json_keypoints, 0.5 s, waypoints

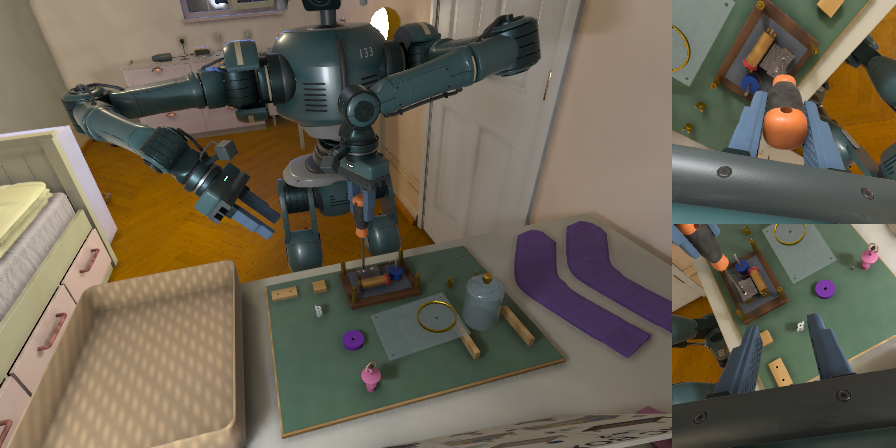R 411 -214 231, 22 69 -69, 95 -31 0, 41. L 373 -30 199, 0 0 -100, -91 -41 0, 30. Base. Camera 993 -201 590, -82 15 -55, 23 97 -7
{"right": {"points": [384.4, -296.3, 313.9, 381.6, -204.6, 230.7, 440.0, -223.4, 230.7]}, "left": {"points": [373.4, -30.1, 319.0, 350.4, -40.0, 199.0, 396.1, -19.7, 199.0]}, "base": [0.0, 0.0, 0.000]}

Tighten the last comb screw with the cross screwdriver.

{"right": {"points": [384.8, -296.3, 313.8, 382.0, -204.7, 230.5, 440.4, -223.4, 230.6]}, "left": {"points": [374.4, -30.2, 315.0, 365.1, -25.3, 195.1, 383.2, -33.8, 195.0]}}
